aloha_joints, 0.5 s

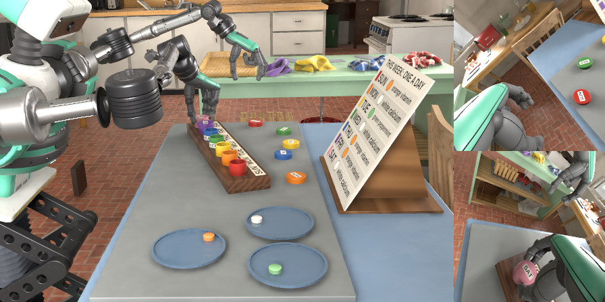R joints 112 1 -83 90 73 -67 38, 460 223 69, 0 0 -100, 57 82 0, 40, tips 13 17 124, 23 72 125, 5 73 125, -10 43 56, -22 42 51. L joints 132 77 -98 92 90 -71 11, 587 422 135, -1 0 -100, -100 8 1, 55, tips 15 -12 124, 24 -82 125, 6 -82 125, -10 -40 66, -22 -39 59. Torso joints 129. Base. Camera 592 -1100 434, -5 94 -33, 100 4 -3
[2.312, 1.344, -1.704, 1.601, 1.564, -1.247, 0.187, 0.57, 0.015, -0.012, 0.124, 0.024, -0.082, 0.125, 0.006, -0.082, 0.125, -0.010, -0.040, 0.066, -0.022, -0.039, 0.059, 1.947, 0.015, -1.448, 1.570, 1.280, -1.169, 0.659, 0.42, 0.013, 0.017, 0.124, 0.023, 0.072, 0.125, 0.005, 0.073, 0.125, -0.010, 0.043, 0.056, -0.022, 0.042, 0.051, 0.129, 0.000, 0.000, 0.000]

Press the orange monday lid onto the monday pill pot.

[2.309, 1.345, -1.707, 1.602, 1.564, -1.243, 0.187, 0.57, 0.015, -0.012, 0.124, 0.024, -0.082, 0.125, 0.006, -0.083, 0.125, -0.010, -0.040, 0.066, -0.021, -0.039, 0.058, 1.979, 0.223, -1.420, 1.639, 1.304, -1.225, 0.689, 0.57, 0.014, 0.011, 0.124, 0.023, 0.081, 0.125, 0.006, 0.082, 0.125, -0.010, 0.041, 0.062, -0.021, 0.040, 0.057, 0.130, 0.000, 0.000, 0.000]
